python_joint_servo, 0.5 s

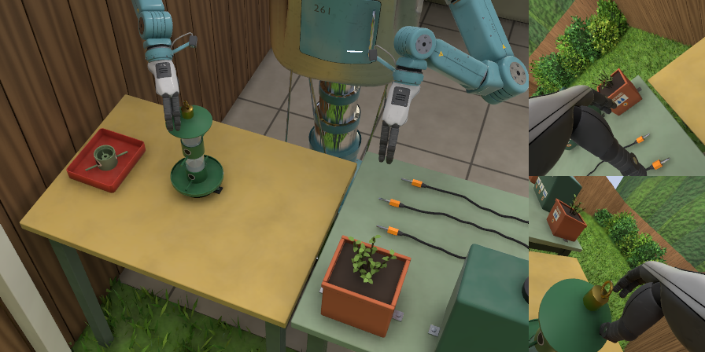R joints 43 84 -53 119 62 -30 21, 468 -328 1034, 24 11 -97, 88 40 26, 56, tips 11 13 124, 21 85 126, 4 84 125. L joints 46 38 -39 132 33 -107 55, 438 181 1063, 0 0 -100, -100 0 0, 96, tips 15 12 123, 21 -106 124, 4 -106 125. Torso joints 380. Base. Camera 1487 203 2137, -62 -19 -76, -27 96 -2
right.servo_j([0.756, 1.458, -0.924, 2.082, 1.086, -0.526, 0.361])
right.gripper.move(0.056)
right.move_thumb(0.011, 0.013, 0.124)
right.move_index(0.021, 0.085, 0.126)
right.move_middle(0.004, 0.084, 0.125)
left.servo_j([0.810, 0.658, -0.688, 2.295, 0.584, -1.860, 0.954])
left.gripper.move(0.096)
left.move_thumb(0.015, 0.012, 0.123)
left.move_index(0.021, -0.106, 0.124)
left.move_middle(0.004, -0.106, 0.125)
torso.move(0.380)
base.move(0.000, 0.000, 0.000)

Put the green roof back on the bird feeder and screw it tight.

right.servo_j([0.702, 1.412, -0.910, 2.290, 0.749, -0.663, 0.712])
right.gripper.move(0.064)
right.move_thumb(0.017, 0.006, 0.124)
right.move_middle(0.004, 0.085, 0.125)
left.servo_j([0.811, 0.657, -0.688, 2.294, 0.583, -1.861, 0.954])
base.move(0.000, 0.000, 0.001)
